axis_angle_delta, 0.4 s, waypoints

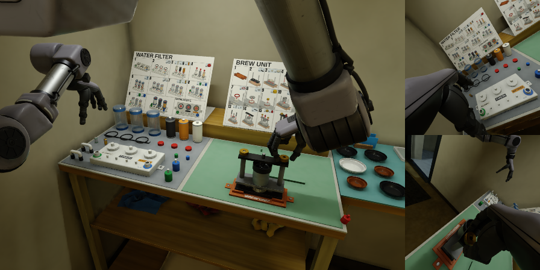R 417 -391 156, 1 -1 -100, -7 100 -1, 27, tips 15 25 124, 22 68 125, 5 67 125, -11 40 66, -27 38 59. L 436 224 236, 0 0 -100, -100 0 0, 96, tips 15 12 123, 26 -105 124, 5 -106 125, -16 -106 122, -40 -102 103. Base. Camera -264 -261 569, 87 15 -47, 18 -98 1

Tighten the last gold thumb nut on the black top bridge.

right position: -0.1 0.0 0.1; rotation: 0.06 0.20 0.98 4.8; gripper: 0.8; thumb: 0.0 0.7 -0.1; index: 0.0 -0.5 -0.1; middle: 0.0 -0.5 -0.1; ring: 0.0 0.0 -0.1; little: 0.0 0.0 -0.1
left position: 0.0 0.0 0.0; rotation: -0.93 0.34 -0.10 0.1
base: 0.0 0.0 0.0
